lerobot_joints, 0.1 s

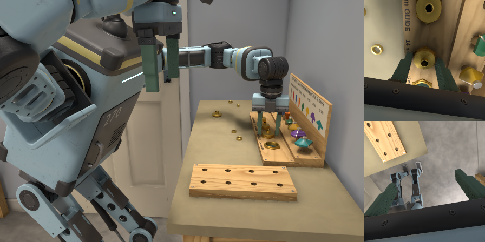R joints 152 59 -80 119 -54 114 -111, 349 -275 301, 1 -1 -100, 0 -100 1, 110. L joints 118 34 -92 91 90 -88 144, 555 173 38, 0 0 -100, 100 -4 0, 44. Torso joints 387. Base. Camera 509 -751 396, -25 91 -33, 97 25 -4
{"right_j1.pos": 152.2, "right_j2.pos": 59.1, "right_j3.pos": -80.1, "right_j4.pos": 119.0, "right_j5.pos": -53.9, "right_j6.pos": 113.6, "right_j7.pos": -110.9, "right_grip.pos": 100, "left_j1.pos": 118.4, "left_j2.pos": 34.0, "left_j3.pos": -91.8, "left_j4.pos": 90.6, "left_j5.pos": 89.9, "left_j6.pos": -88.0, "left_j7.pos": 144.5, "left_grip.pos": 40, "t1.pos": 386.5, "forward.pos": 0.0, "left.pos": 0.0, "turn_left.pos": 0.0}

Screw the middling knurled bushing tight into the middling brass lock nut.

{"right_j1.pos": 152.3, "right_j2.pos": 59.1, "right_j3.pos": -80.1, "right_j4.pos": 119.1, "right_j5.pos": -53.9, "right_j6.pos": 113.6, "right_j7.pos": -110.9, "right_grip.pos": 100, "left_j1.pos": 118.0, "left_j2.pos": 33.8, "left_j3.pos": -91.3, "left_j4.pos": 90.3, "left_j5.pos": 89.6, "left_j6.pos": -88.4, "left_j7.pos": 154.9, "left_grip.pos": 40, "t1.pos": 386.5, "forward.pos": -0.1, "left.pos": -0.2, "turn_left.pos": 0.0}
